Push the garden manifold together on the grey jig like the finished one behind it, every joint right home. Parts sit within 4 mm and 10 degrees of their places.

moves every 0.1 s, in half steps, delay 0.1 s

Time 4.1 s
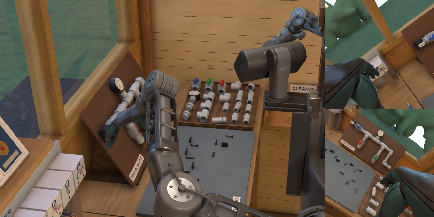C528 R591697693500600500402500521096t515488623i521606624m504606625r487607622e661660615 L468691558501600500598499478096t515512623i521394624m504394625r487393622e502672466

hold
R500496500 L500496500
R500486500e500484500 L500484500e500484500
R500470500e500468500 L500470500e500468500
R500456500e500456500 L500456500e500456500
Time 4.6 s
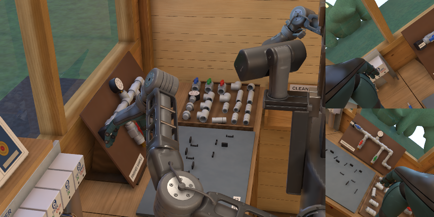C528 R591695693500600500402500521096t515488623i521606624m504606625r487607622e661659615 L468689557501600500598499478096t515512623i521394624m504394625r487393622e502670466

R500446500e498454500 L500448500e502452502
R500446500e498454500 L500446500e502452502
R500452502e498456500 L500454500e500456502
R500458500e500458500 L500460500e500458500
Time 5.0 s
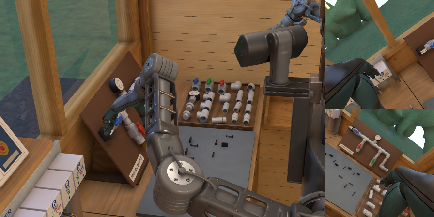C528 R591684693500600500402500521096t515488623i521606624m504606625r487607622e661649615 L468678557501600500598500479096t515512623i521394624m504394625r487393622e503661466

R500460500e500458500 L500460500e500458500
R500460500e502460500 L500460500e500458500
R500460500e500458500 L500458500e500458500
R500460500e500458500 L500460500e500460500
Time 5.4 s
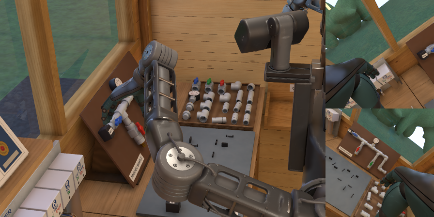C528 R591676693500600500402500521096t515488623i521606624m504606625r487607622e661641615 L468670557501600500598499479096t515512623i521394624m504394625r487393622e503652466

R500460500e500458500 L500458500e500460500
R500462500e502460500 L500462500e498460500
R500470500e504462500 L500470500e498464498
R500484500e502476500 L500486500e498480498
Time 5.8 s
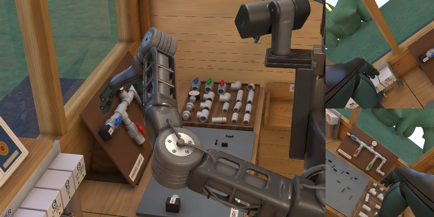C528 R591667693500600500402500521096t515488623i521606624m504606625r487607622e661630615 L468661558501600500598499478096t515512623i521394624m504394625r487393622e502642466

hold
hold
hold
hold
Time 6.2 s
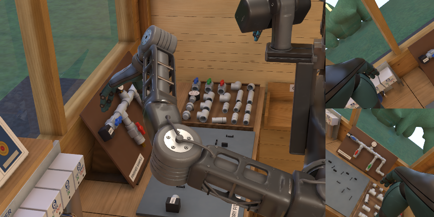C528 R591667693500600500402500521096t515488623i521606624m504606625r487607622e661629615 L468660557501600500598499478096t515512623i521394624m504394625r487393622e502641466

L497494486
R500500500 L494488472
L489478455
L486474441e495480444
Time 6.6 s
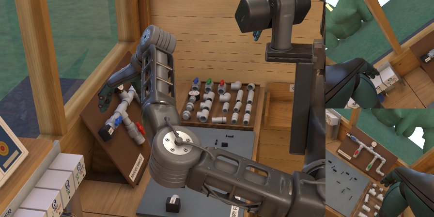C528 R591667693500600500402500521096t515488623i521606624m504606625r487607622e661629615 L467658552500600500598500479096t515512623i521394624m504394625r487393622e501640462

L481468425e498472428
L479462413
L478460407
L478460407
